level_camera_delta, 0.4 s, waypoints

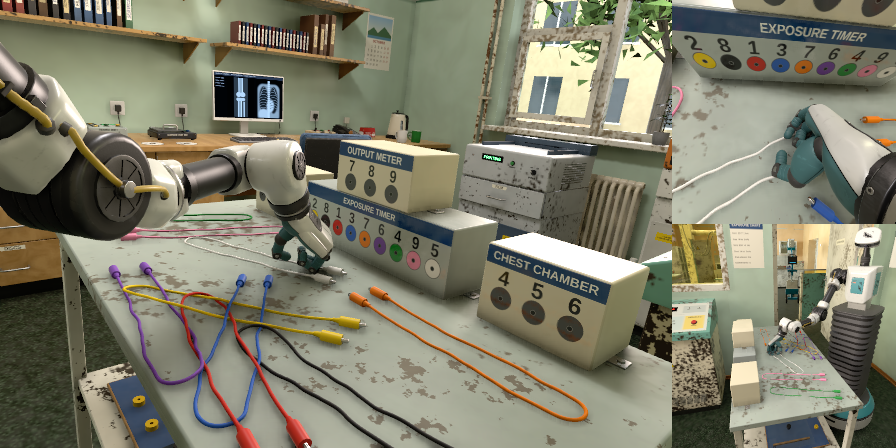R -53 305 786, -35 88 32, 92 27 28, 10, tips 17 29 107, 18 64 107, 6 43 74, -10 40 66, -22 39 59. Base. Camera 1109, 2 27 96, 100 -8 0

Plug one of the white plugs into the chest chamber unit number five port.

R500499499500500500501t500499499i500501501m501500500r500500499l500500499 B500500500
